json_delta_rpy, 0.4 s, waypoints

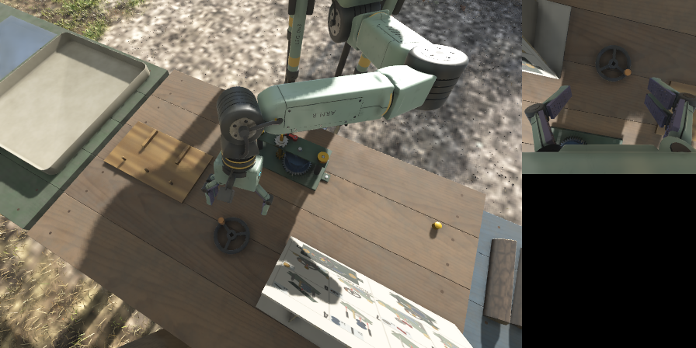R 757 -300 948, 30 -9 -95, -25 -97 1, 114. Base. Camera 928 -229 1496, -41 -4 -91, -3 100 -2

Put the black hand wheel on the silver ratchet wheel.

{"arm": {"position": {"x": 47.0, "y": -25.7, "z": -49.9}, "rotation": {"roll": 0.8, "pitch": -0.7, "yaw": 1.3}}, "base": {"forward": -0.1, "left": 0.0, "turn_left": 0.0}}
